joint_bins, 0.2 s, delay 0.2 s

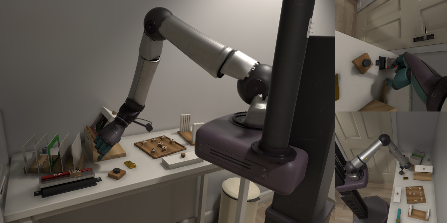R joints -17 64 -15 88 -98 -61 -10, 549 204 82, 42 32 -85, -58 81 2, 19, tips 15 23 124, 15 71 126, 6 43 74, -10 40 66, -21 39 60. Torso joints 797. Base. Camera -237 653 533, 67 -68 -29, -70 -71 4

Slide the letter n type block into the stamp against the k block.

140 124 130 151 190 141 110 51 128 128 128 128 128 128 128 128 128 128 128 128 128 128 128 128 128 128 128
